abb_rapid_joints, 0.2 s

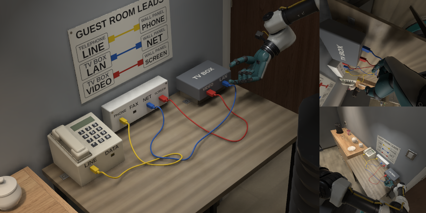R joints -31 80 81 164 -47 80, 374 -462 132, 76 63 12, 0 18 -98, 28, tips 15 17 124, 15 77 125, 7 44 74, -10 40 66, -21 39 60. Torso joints 389. Base. Camera 199 1050 1070, 23 -79 -57, -97 -24 -7
MoveAbsJ [-31.2,79.9,81.1,163.5,-46.9,80.0], vmax, fine, tool0;
g_MoveTo 27.9;
Set_thumb [14.7,17.5,124.2];
Set_index [15.2,77.1,125.1];
Set_middle [6.5,43.7,73.9];
Set_ring [-10.0,40.2,66.0];
Set_little [-21.5,39.0,59.8];
Set_torso [389.1];
Set_base [0.0,0.0,0.0];

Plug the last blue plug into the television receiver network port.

MoveAbsJ [-28.5,79.5,81.5,162.3,-50.6,81.8], vmax, fine, tool0;
g_MoveTo 28.5;
Set_thumb [14.8,17.0,124.2];
Set_middle [6.5,43.6,74.0];
Set_ring [-10.0,40.2,65.5];
Set_little [-21.0,39.1,59.1];
Set_base [0.1,-0.1,0.0];
